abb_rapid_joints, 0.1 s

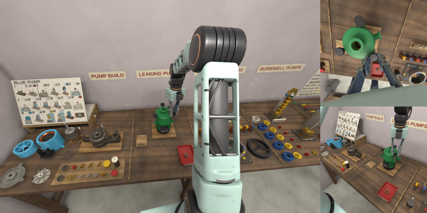R joints 13 36 7 92 -5 52 -24, 558 -74 213, -1 0 -100, 33 -94 0, 26. Torso joints 435. Base. Camera 2 119 779, 73 -14 -66, -19 -98 0
MoveAbsJ [13.0,36.0,7.0,92.3,-5.1,52.4,-23.7], vmax, fine, tool0;
g_MoveTo 26.1;
Set_torso [435.2];
Set_base [0.0,0.0,0.0];

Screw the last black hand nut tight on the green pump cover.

MoveAbsJ [8.2,35.9,0.3,92.1,-0.3,52.3,0.4], vmax, fine, tool0;
g_MoveTo 0.0;
Set_base [-0.1,0.0,0.0];
